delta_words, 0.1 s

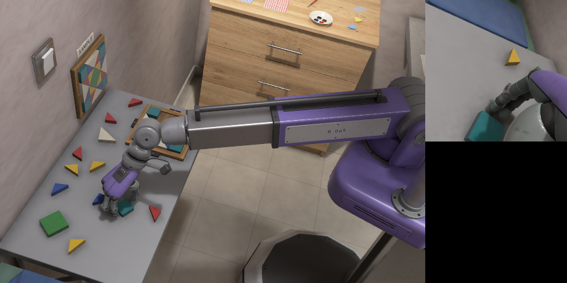R -119 1044 709, 7 100 6, -72 9 -69, 51, tips 15 14 122, 24 80 123, 6 80 123, -9 31 79, -18 32 70. Base. Camera 1071, 9 73 68, 99 -12 0

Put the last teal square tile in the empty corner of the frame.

R down 8 tipaway 0 close 10t500506500i500495500m500495500r500500499l500500500 B500500500
